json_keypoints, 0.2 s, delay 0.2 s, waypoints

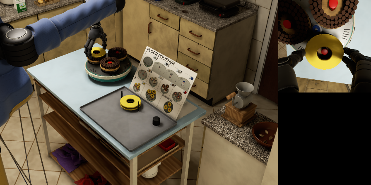R 895 -21 161, 0 5 -100, -98 21 1, 116, tips 0 -71 177, 15 68 178, -15 68 179. Base. Camera -885 -1337 1393, 71 40 -58, 49 -87 1
{"arm": {"points": [894.5, -26.9, 280.6, 961.8, -35.4, 160.4, 828.4, -7.2, 161.1], "thumb": [0.0, -71.1, 177.2], "index": [15.2, 67.8, 178.5], "middle": [-15.2, 67.7, 178.5]}, "base": [0.0, 0.0, 0.000]}

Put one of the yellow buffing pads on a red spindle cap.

{"arm": {"points": [894.9, -19.6, 276.4, 954.7, -32.4, 156.6, 835.8, -7.2, 156.2], "thumb": [0.0, -63.3, 177.8], "index": [15.2, 60.6, 179.3], "middle": [-15.2, 62.0, 179.2]}, "base": [0.1, 0.0, 0.001]}
